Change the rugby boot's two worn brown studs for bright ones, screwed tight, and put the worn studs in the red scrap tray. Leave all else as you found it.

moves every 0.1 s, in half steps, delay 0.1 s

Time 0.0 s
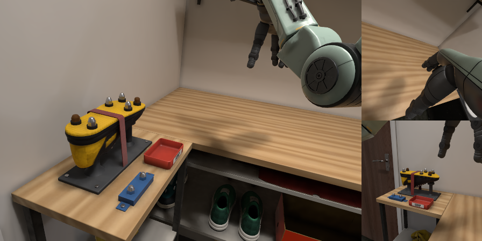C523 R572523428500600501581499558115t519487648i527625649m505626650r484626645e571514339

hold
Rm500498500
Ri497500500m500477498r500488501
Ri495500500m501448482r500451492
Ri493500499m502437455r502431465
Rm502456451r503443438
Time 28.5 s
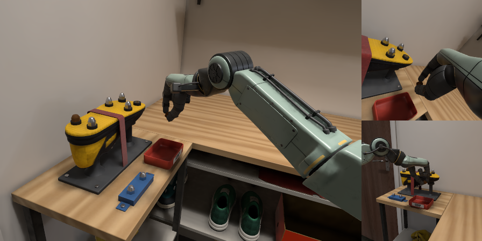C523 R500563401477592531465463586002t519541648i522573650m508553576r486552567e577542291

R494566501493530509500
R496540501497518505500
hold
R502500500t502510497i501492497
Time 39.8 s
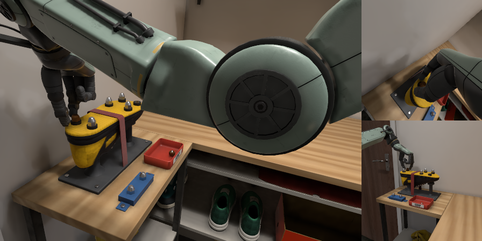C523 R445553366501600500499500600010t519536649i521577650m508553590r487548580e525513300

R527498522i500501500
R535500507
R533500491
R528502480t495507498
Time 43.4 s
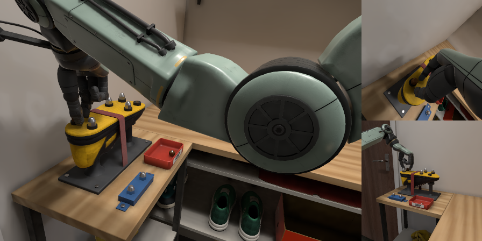C523 R452553366500600500499500600009t519536648i521576650m508553590r487548580e531518299

R467500492t501499501
R467502509
R475502522i501493499
R494500527i500494499
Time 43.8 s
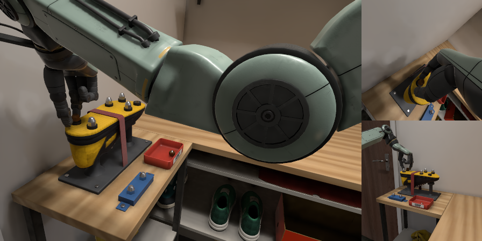C523 R446553365501600500499500600012t519536649i520580651m508553590r487548580e526514299

R512498531i500499500
R527498522
R533498508t499502499
R533500491t496505498i500501500
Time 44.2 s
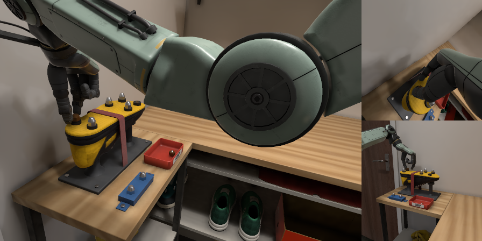C523 R447552370500600500499500600014t523531650i521576650m508553590r487548580e527513302

R525502478t495507498
R508500473t497506499
R490500469t500501500
R475500477
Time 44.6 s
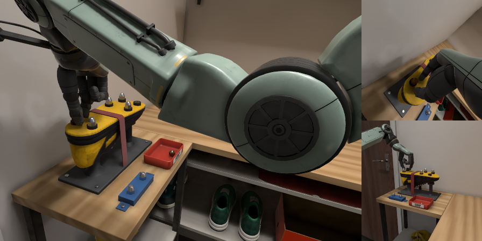C523 R452552366500600500499500600009t518537648i521576650m508553590r487548580e531518299

R467500492
R467502509t501499500i501495499
R475502522i501492499
R492500527i500494499
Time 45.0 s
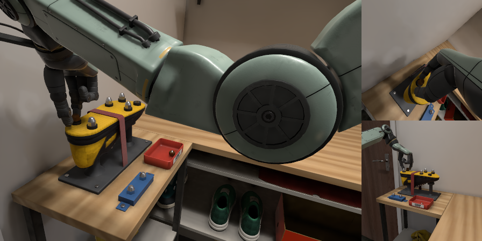C523 R447552364500600500500500600012t519536648i520582651m508553590r487548580e527515299

R512498531i500499500
R527498522i500501500
R533498508
R533500493t496505499
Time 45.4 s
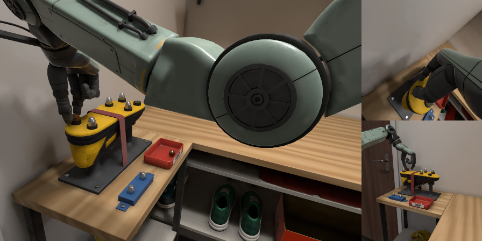C523 R447552370500600500499500600014t523531649i521576650m508553590r487548580e527513302

R526502482t496507499
R514500484t498505499
Rt500501500
Rt501499500
